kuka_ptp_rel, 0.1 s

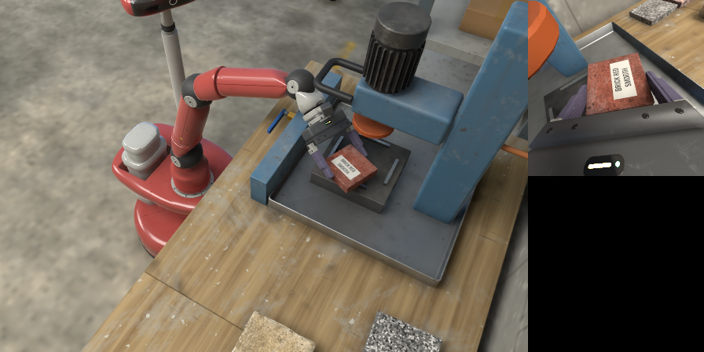R joints 10 11 14 59 148 -57 31, 655 -69 964, 79 -36 -50, -41 -91 0, 100. Torso joints 119. Camera 821 -764 1849, -29 51 -81, 87 50 1

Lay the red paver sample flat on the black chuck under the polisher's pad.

PTP_REL {A1 -1.33, A2 0.48, A3 0.79, A4 -0.61, A5 -0.66, A6 -0.50, A7 0.24}
GRIP(89.8)
